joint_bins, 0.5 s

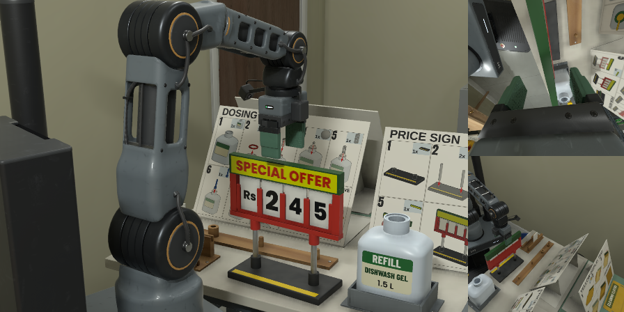R joints -15 -1 107 0 73 89, 413 97 295, 0 0 -100, 96 28 0, 77. Torso joints 489. Camera -455 -869 663, 59 76 -29, 79 -62 -2

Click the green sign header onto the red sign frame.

129 104 120 128 159 127 255 128
